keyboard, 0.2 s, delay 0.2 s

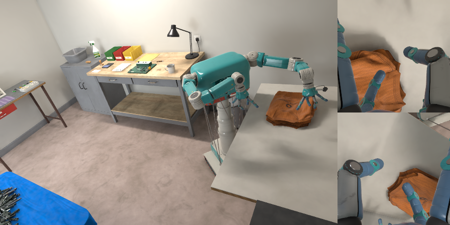R 296 970 1391, 14 99 -4, 74 -7 67, 44, tips 0 -29 124, 95 0 110, 0 29 123, -96 0 109. L 698 1018 1317, 11 96 -27, 5 -27 -96, 43, tips 0 28 123, 90 0 114, 0 -29 123, -92 0 112. Base. Camera 2000, -13 54 83, 97 23 0

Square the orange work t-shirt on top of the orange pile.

L> d9 f11 s2 i1 q2 j1
